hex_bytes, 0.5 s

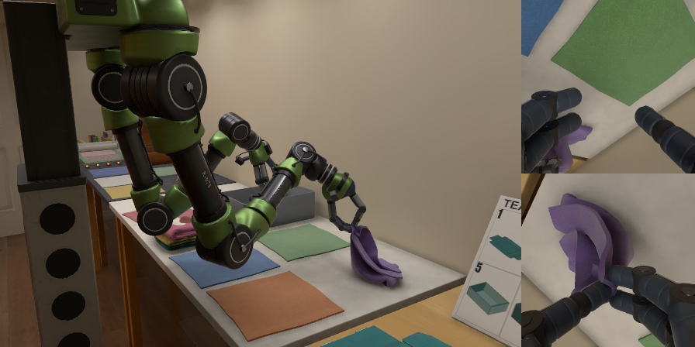R 241 399 1142, 33 94 -6, -92 33 22, 0, tips 0 -6 140, 12 8 144, -12 7 144. L 34 326 1329, 38 92 1, 40 -17 90, 44, tips 0 31 145, 12 -30 147, -12 -29 147. Base. Camera 538, -1 21 98, 100 3 0

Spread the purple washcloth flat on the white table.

7F09F98E977A8377F5FFF800800800800800800800800800800800800800800800A6A800800800800800800800800800800800800
